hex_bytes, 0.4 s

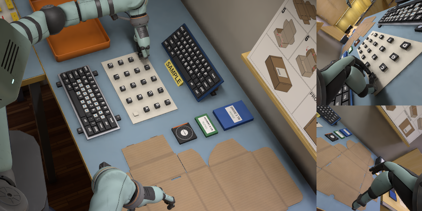R 61 1190 571, 0 100 0, 97 0 26, 81, tips 13 -10 103, 18 89 104, 3 90 105. L 38 1375 1235, 1 100 0, -43 0 90, 6, tips 14 -25 90, 15 -50 92, 5 -37 58. Base. Camera 1393, 6 80 60, 100 -7 0

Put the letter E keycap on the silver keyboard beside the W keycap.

8027FE7FF800800800000800800800800800800800800800B0F73371B800800800FFF800800800800800800800800800800800800
